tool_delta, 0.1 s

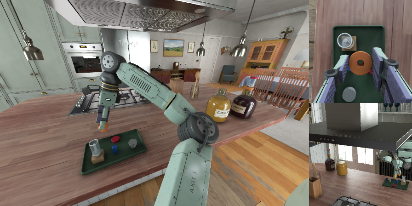R -221 257 362, -31 94 -14, -41 0 91, 38. Base. Head -32 25. Camera 419, 0 42 91, 100 0 0

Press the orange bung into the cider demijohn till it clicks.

R501500498500500500491
